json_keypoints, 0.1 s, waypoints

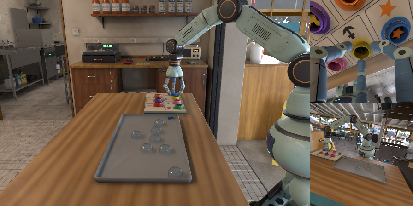R 553 -229 56, 1 0 -100, -64 -77 -1, 37, tips 0 -27 147, 23 13 146, -23 13 147. Base. Camera 177 991 389, 36 -89 -30, -93 -37 -1
{"arm": {"points": [551.8, -229.0, 175.5, 571.2, -207.0, 55.7, 534.6, -250.9, 55.3], "thumb": [0.0, -26.6, 146.6], "index": [23.0, 13.3, 146.5], "middle": [-23.0, 13.2, 146.6]}, "base": [0.0, 0.0, 0.000]}

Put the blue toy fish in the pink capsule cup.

{"arm": {"points": [550.0, -224.3, 185.5, 567.6, -204.3, 65.6, 534.6, -244.3, 65.4], "thumb": [0.0, -25.6, 146.6], "index": [22.0, 12.4, 146.5], "middle": [-21.0, 12.2, 146.6]}, "base": [-0.4, 0.3, 0.000]}
